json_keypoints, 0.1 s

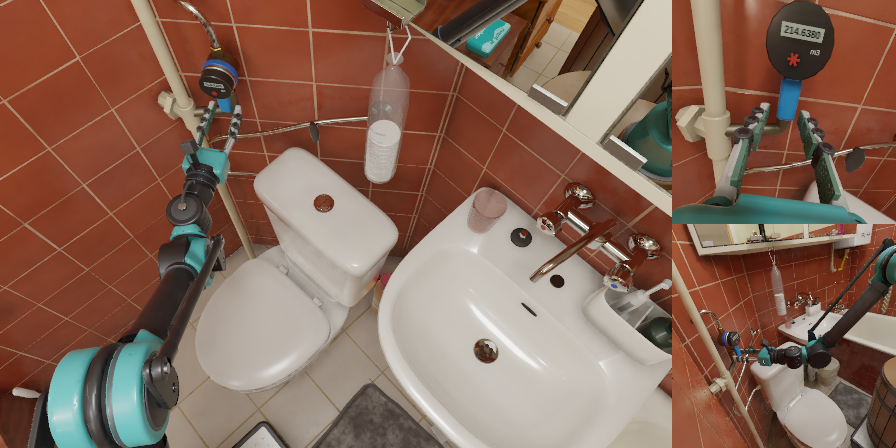R 793 660 983, 79 61 1, 61 -79 -6, 44. Camera 524 -7 1838, 28 32 -90, 74 -67 -1
{"arm": {"points": [698.2, 586.0, 982.2, 773.5, 684.7, 984.9, 812.5, 634.5, 981.1]}}

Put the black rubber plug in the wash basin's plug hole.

{"arm": {"points": [697.8, 586.0, 982.7, 773.1, 684.7, 985.2, 812.2, 634.4, 981.1]}}
